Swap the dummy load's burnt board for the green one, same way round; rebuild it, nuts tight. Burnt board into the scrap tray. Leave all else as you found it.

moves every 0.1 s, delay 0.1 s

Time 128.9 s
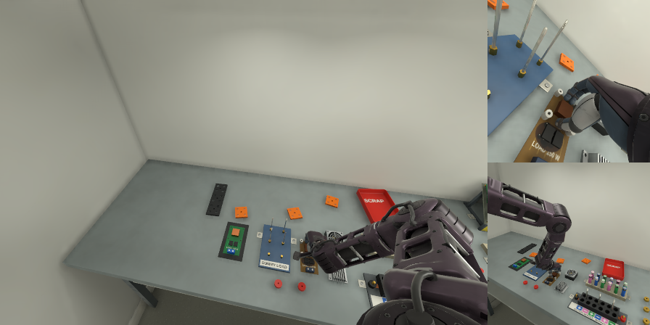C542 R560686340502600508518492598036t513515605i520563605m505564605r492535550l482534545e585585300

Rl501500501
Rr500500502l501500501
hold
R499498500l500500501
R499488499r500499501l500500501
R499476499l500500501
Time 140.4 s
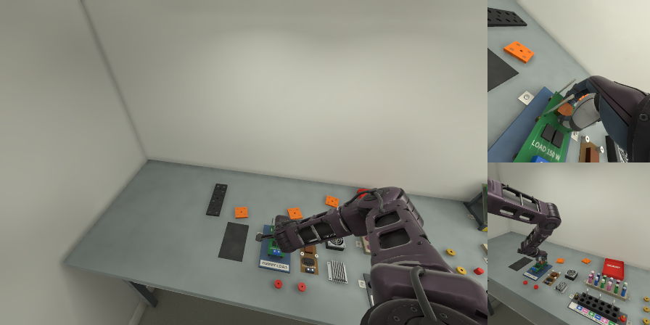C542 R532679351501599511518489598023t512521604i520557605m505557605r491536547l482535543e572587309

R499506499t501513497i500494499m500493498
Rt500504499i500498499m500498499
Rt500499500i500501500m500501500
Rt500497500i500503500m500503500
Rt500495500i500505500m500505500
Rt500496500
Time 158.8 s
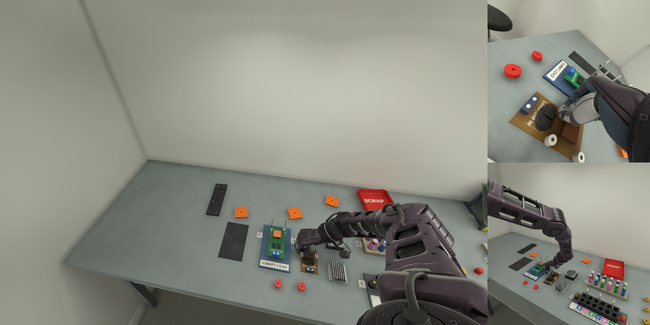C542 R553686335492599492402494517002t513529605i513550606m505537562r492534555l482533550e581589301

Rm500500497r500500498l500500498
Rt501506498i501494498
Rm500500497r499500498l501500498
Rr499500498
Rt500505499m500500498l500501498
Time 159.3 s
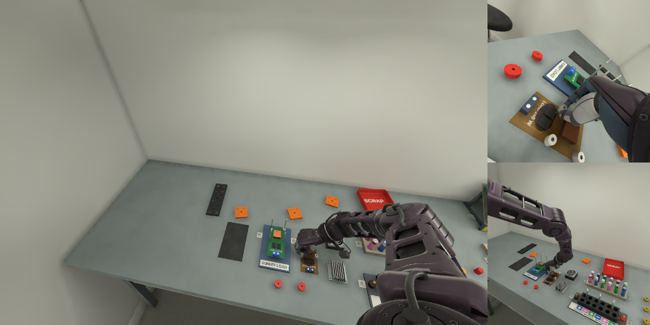C542 R553686335492599492402494517000t513530604i513549605m506537559r492534553l482533548e581589301

Ri501496499
R499498499
R499489500
R498477501
R492466506
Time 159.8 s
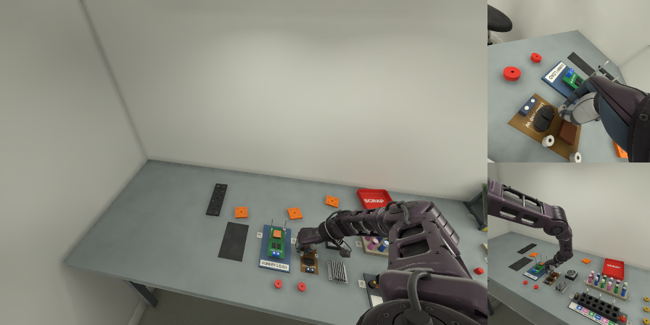C542 R553683336492599492402494517000t513530605i514550605m506537558r491534551l482534546e582588301

R484460513
R479457519
R475458522499502501500
R471466525499509501500
R467474530500516500500
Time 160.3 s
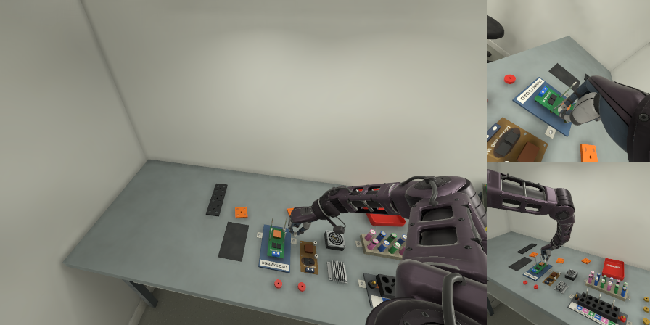C542 R544662345491599492402493520000t513530605i514550605m506537558r491534551l482534546e587573303

R465485532500524500500
R467496530500528501500t501506498i500494498m500500499r500501499
R477507520500521500500
R487514510500512500500t501507498i501493498m500500498r500501498l500500499
R495513503
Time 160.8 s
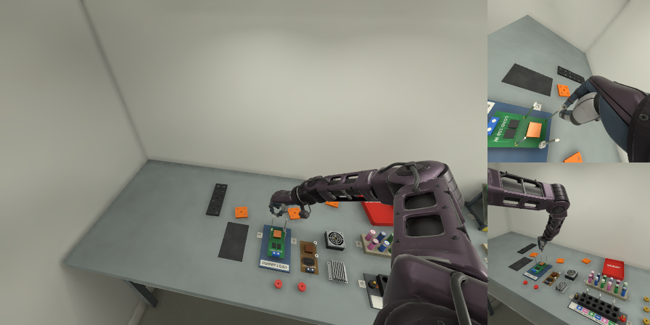C542 R529659359489599495417494555000t513531604i513550605m506537557r491535551l482534546e580570309

R499506500
Rm500500499r500500499l501501499
R499501498
hold
hold
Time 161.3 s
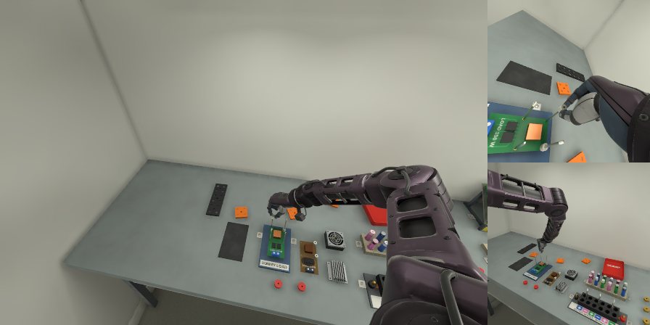C542 R528662360488599495418493557000t513531604i513549605m506537555r491535549l482535545e578574310

R500499499
hold
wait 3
R500499500
R500500500
hold
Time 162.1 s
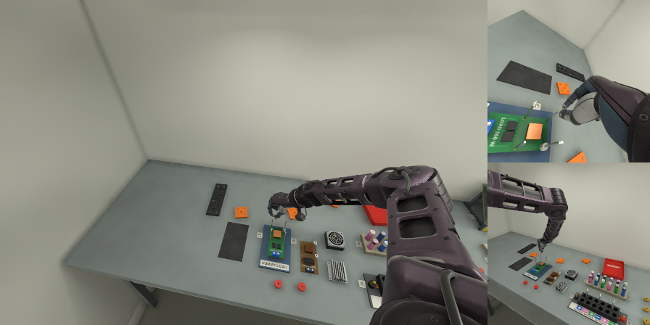C542 R528662360488599495418493557000t513531604i513549605m506537555r491535549l482535544e578574310

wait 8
R499499499
hold
hold
hold
hold
R499500499
hold
hold
hold
hold
R499500499
R499501499
R499502499
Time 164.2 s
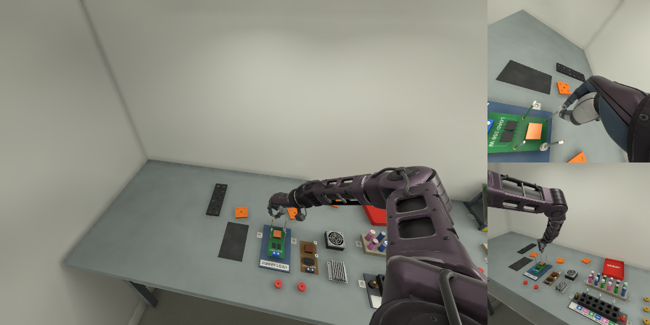C542 R528663360488599495418493557000t513531604i513549605m506537555r491535549l482535544e578574310

R499502499
hold
R500500499
hold
hold
hold
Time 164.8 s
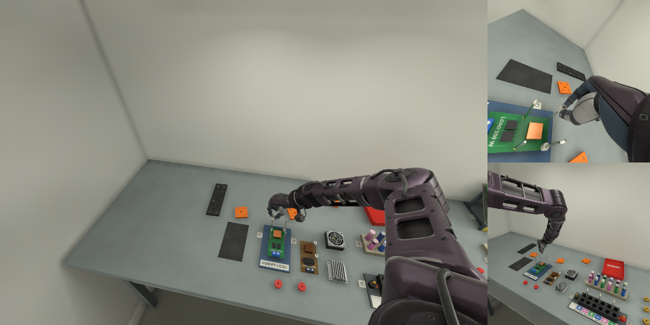C542 R528664360488599495418493557000t513531604i513549605m506537555r491535549l482535544e577575310

R499504499
R499510499
R499518499
R499524500
R499526499
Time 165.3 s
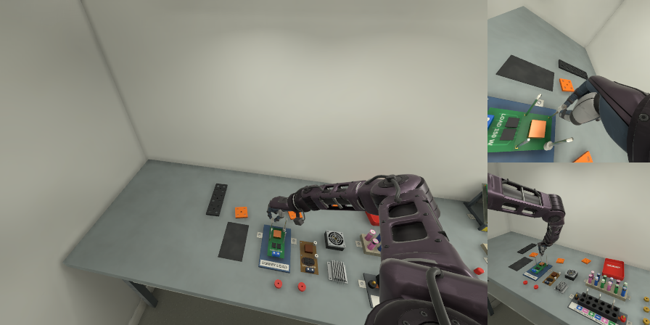C542 R528670360488599495418493557000t513531604i514549605m506537555r491535549l482535544e576579310

R499524499
R499517499
R500508499t501505498i500495498
Rt500502500i500498500
Rt500499500i500501500
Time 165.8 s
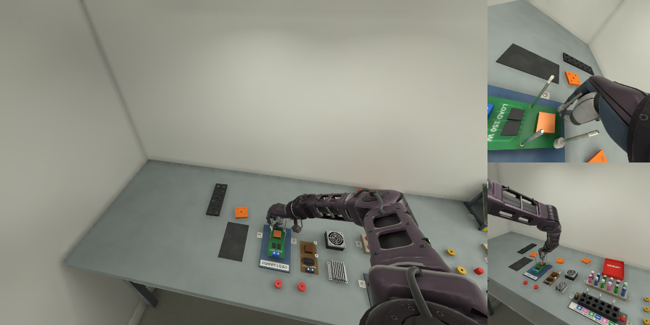C542 R528679360488599495418493557000t513531604i513549605m506537555r491535549l482535544e571589309

Rt500497500i500503500
Rt500495500i500505500
Rt500493500i500506500m500500502r500500502l500499502
Rt500495500i500503500
Rm500498504r500498503
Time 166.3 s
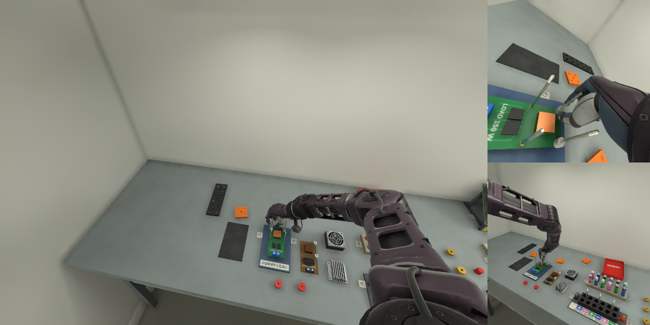C542 R528679360488599495418493557009t513525605i513555606m506537556r491535550l482534545e571589309

Rm500499504r500498503l500500501
Rr500499504l500500501
Rl500500501
Ri499500500m500500502r500500502l500500501
Rr500500501l500500501
R499498499l500500501
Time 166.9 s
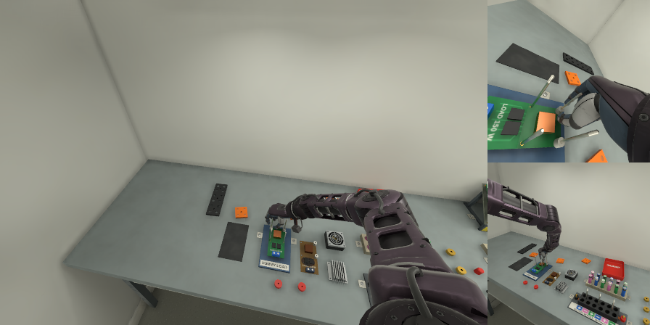C542 R528679360488599495418493557010t513523605i513555605m506536561r492534555l482534548e571589309

R499488499m499501501l500500501
R499474499
R499460499l501500501
R503453497500503500500t500499500i500501500
R520464490500516500500
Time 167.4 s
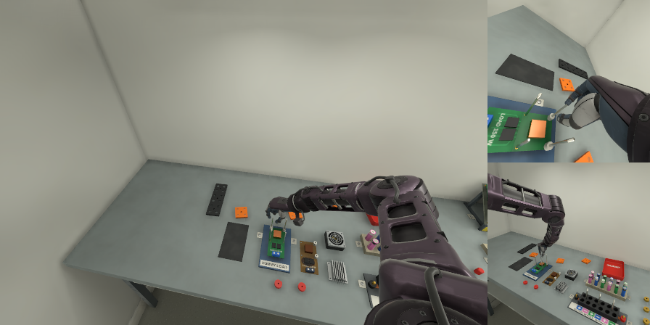C542 R528666360489599496418493557010t513523605i512556605m505537562r492534555l482534549e575580310

R537482483500530500500l500499501
R547499479500538500500
R550510479500540500500
R547521481500538500500
R544528483500535500500
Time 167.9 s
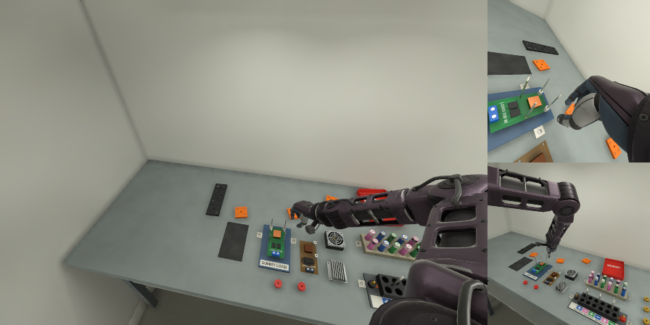C542 R549663352488599503464493593012t513522605i513557606m505537562r492534555l482533550e591569300

R540531484500533500500
R536531485500530499500
R526528489500522499500
R516522493500513499500
R506513497500506500500
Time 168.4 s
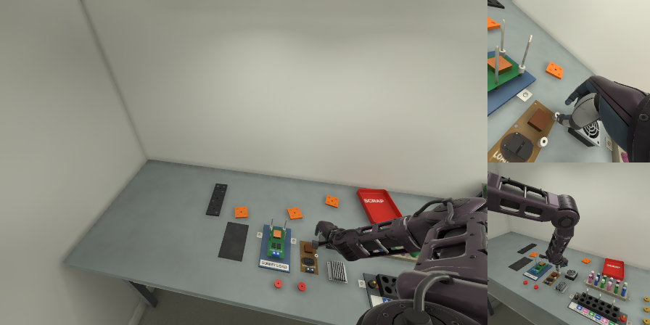C542 R568678345491599508514493599012t513522605i513557606m505537562r492534555l482533550e593577295

R501506499
R499502500
hold
R499500499
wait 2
R496508501
